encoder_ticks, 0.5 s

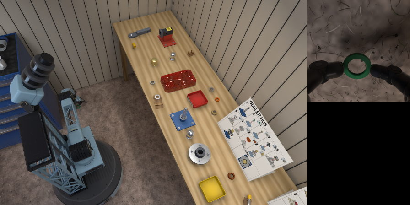R joints -87 85 -2 57 2 38 56, 113 814 48, 0 -1 -100, 87 49 0, 41, tips 0 -36 158, 30 95 176, 0 28 160, -30 95 176. Torso joints 23. Base. Camera 250 -709 2212, 26 46 -85, 89 -45 3
1057,3017,2030,2697,2074,2483,2681,41,0,-36,158,30,95,176,0,28,160,-30,95,176,23,0,0,2048

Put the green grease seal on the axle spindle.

1059,3018,2033,2694,2069,2484,2683,26,0,-31,156,30,96,175,0,22,157,-30,95,176,33,0,0,2048
